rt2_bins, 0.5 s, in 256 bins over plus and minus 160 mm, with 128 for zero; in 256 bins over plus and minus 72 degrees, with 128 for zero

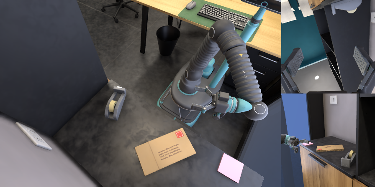R 449 108 88, 31 -95 -7, 94 29 20, 96. Camera 825 141 669, -38 -33 -86, -60 80 -4

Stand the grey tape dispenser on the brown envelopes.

0 153 84 133 169 118 113 0
